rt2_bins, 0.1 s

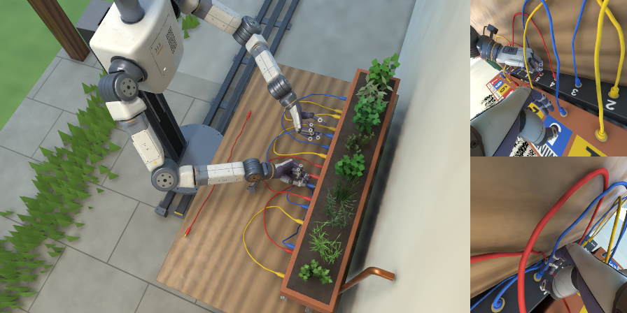R 697 -196 45, 97 -16 -15, 5 84 -54, 15, tips 15 32 124, 24 62 125, 6 62 125, -10 40 66, -21 39 59. L 707 -18 169, 99 4 -16, 6 83 55, 27, tips 15 -26 124, 24 -68 125, 6 -68 125, -10 -40 66, -21 -39 59. Base. Camera 746 -736 1422, -23 37 -90, 94 32 -10

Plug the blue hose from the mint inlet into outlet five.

0 128 127 127 128 128 128 214 128 128 128 128 128 128 128 128 128 128 128 128 128 128 128 128 128 128 128 128 128 184 128 128 128 128 128 128 128 128 128 128 128 128 128 128 128 128 128 128
